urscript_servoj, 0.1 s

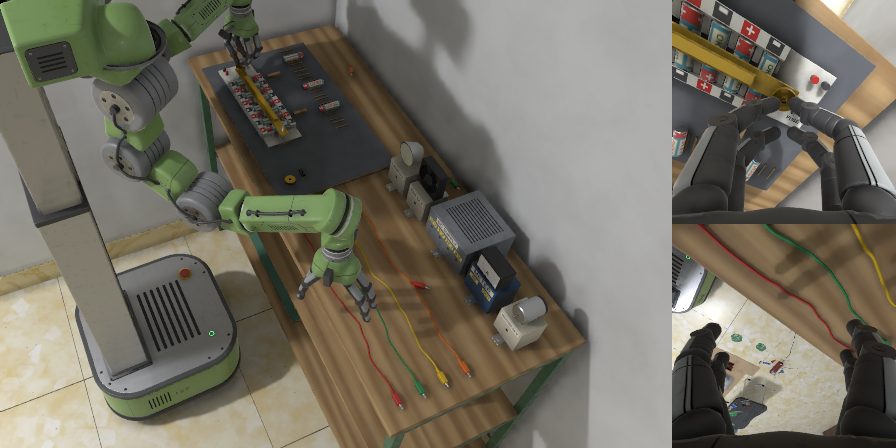R joints 52 -12 61 70 114 150 115, 331 -539 92, 0 -11 -99, 63 -77 9, 126, tips 18 -74 147, 18 74 147, -18 74 147, -18 -74 147. L joints 15 -16 69 61 118 150 42, 472 301 78, 0 0 -100, -48 88 -1, 7, tips 19 11 147, 18 -12 146, -18 -11 146, -18 12 147. Torso joints 736. Base. Camera -49 -1109 1206, 33 52 -78, 88 -47 6
servoj([0.9009, -0.2150, 1.0727, 1.2210, 1.9860, 2.6232, 2.0086]) # right
rq_move(0) # right
set_thumb([0.018, -0.074, 0.147]) # right
set_index([0.018, 0.074, 0.147]) # right
set_middle([-0.018, 0.074, 0.147]) # right
set_ring([-0.018, -0.074, 0.147]) # right
servoj([0.2645, -0.2797, 1.2110, 1.0570, 2.0634, 2.6253, 0.7253]) # left
rq_move(241) # left
set_thumb([0.019, 0.011, 0.147]) # left
set_index([0.018, -0.012, 0.146]) # left
set_middle([-0.018, -0.011, 0.146]) # left
set_ring([-0.018, 0.012, 0.147]) # left
set_torso([0.736])
set_base([0.000, 0.000, 0.0000])

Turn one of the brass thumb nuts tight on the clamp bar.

servoj([0.9010, -0.2262, 1.0878, 1.2037, 2.0127, 2.5918, 2.0359]) # right
servoj([0.2830, -0.2891, 1.1843, 1.1017, 2.0450, 2.6438, 1.2305]) # left
set_index([0.018, -0.012, 0.147]) # left
set_ring([-0.018, 0.012, 0.146]) # left
set_torso([0.739])
set_base([0.000, 0.000, -0.0001])
